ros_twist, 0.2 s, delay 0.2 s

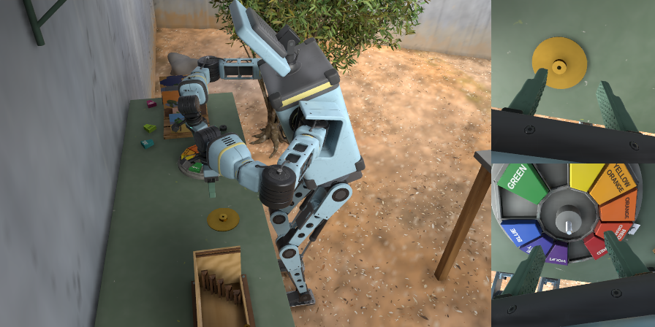R 429 -53 99, -18 -11 -98, 52 -86 0, 74. L 405 289 142, 1 0 -100, 3 -100 0, 62. Base. Camera 400 1376 1071, -8 -79 -61, -99 11 -1

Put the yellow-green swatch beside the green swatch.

right_twist: {linear: {x: 0.169, y: -0.121, z: -0.020}, angular: {x: 0.00, y: -0.05, z: -1.57}}
right_gripper: {position: 0.074}
left_twist: {linear: {x: 0.000, y: 0.000, z: 0.000}, angular: {x: 0.00, y: 0.00, z: 0.00}}
left_gripper: {position: 0.062}
cmd_vel: {linear: {x: 0.000, y: 0.000}, angular: {z: 0.00}}
